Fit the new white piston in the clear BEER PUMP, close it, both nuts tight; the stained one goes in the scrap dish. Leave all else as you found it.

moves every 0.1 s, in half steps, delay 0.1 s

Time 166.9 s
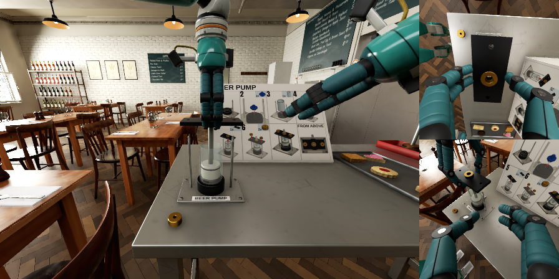C517 R536505315446560559573500568033t500474645i512524646m488525647e631471241 L499511334500600500500500600052t500535645i512466646m488466646e442463288

L500520500500500500500
L500524498
L500526498
L500522500
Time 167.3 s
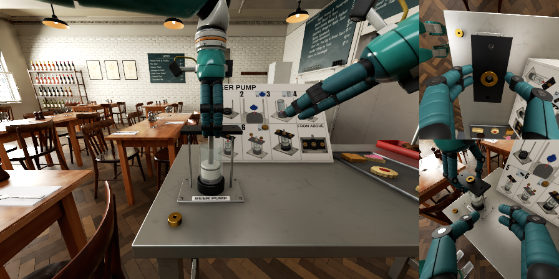C517 R536505315446560559573500568033t500474645i512524646m488525647e631471241 L499516334500600500500500600052t500535645i512466646m488466646e441466288

L500518500
L500516500
L500516500
L500516500
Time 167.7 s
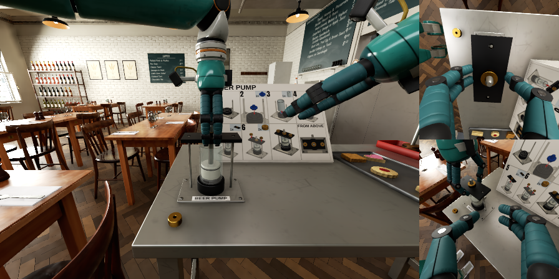C517 R536505315446560559573500568033t500474645i512524646m488525647e631471241 L499520334500600500500500600052t500535645i512466646m488466646e440468288

L500516500
L500514500
L500512498
L500508498
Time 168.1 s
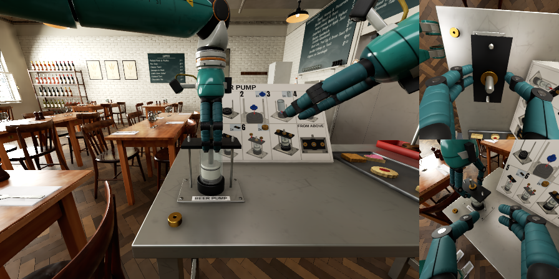C517 R536505315446560559573500568033t500474645i512524646m488525647e631471241 L499523334500600500500500600052t500535645i512466646m488466646e440470288

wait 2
L500502500
L500500500t500487498i500510498m500510498
L500498500t500496500i500503500m500504500
Lt500501500i500499500m500499500
Lt500502500i500498500m500498500
Lt500503500i500497500m500497500
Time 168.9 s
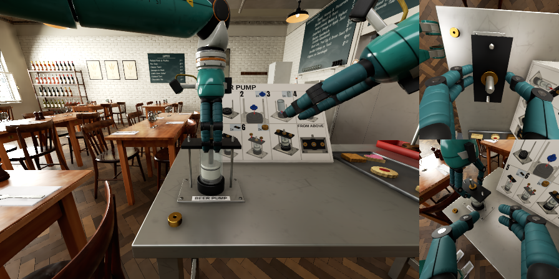C517 R536505315446560559573500568033t500474645i512524646m488525647e631471241 L499523334500600500500500600055t500537645i512465646m488465646e440470288

Lt500504500i500496500m500496500
Lt500505500i500494500m500495500
hold
Lm500497500
hold
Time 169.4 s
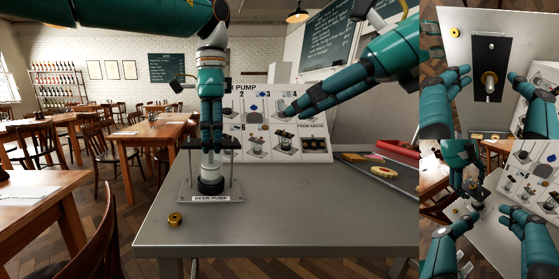C517 R536505315446560559573500568033t500474645i512524646m488525647e631471241 L499523334500600500500500600065t500542645i512459646m488460646e440470288

L500498500
L500484500
L500464500
L500436500
